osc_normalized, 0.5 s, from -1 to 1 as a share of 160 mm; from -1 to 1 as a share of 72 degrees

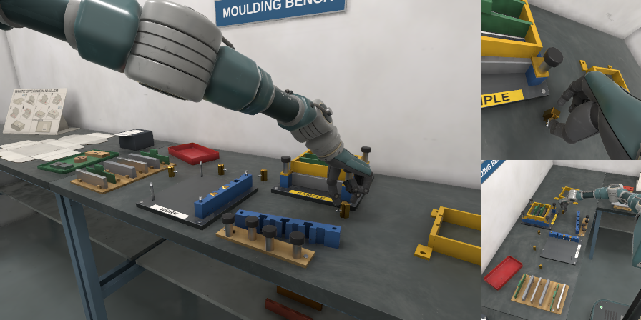R 596 -576 47, 1 0 -100, 72 -70 1, 14, tips 15 27 124, 16 68 125, 6 43 74, -10 40 66, -21 39 59. Base. Camera -46 -713 347, 79 53 -30, 54 -84 -3

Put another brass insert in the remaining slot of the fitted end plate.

[0.001, -0.002, -0.044, 0.000, 0.000, 0.000, 0.88, 0.002, 0.032, 0.000, -0.003, -0.029, 0.001, 0.000, 0.000, 0.000, 0.000, 0.000, 0.000, 0.000, 0.000, 0.000, 0.000, 0.000, 0.000]
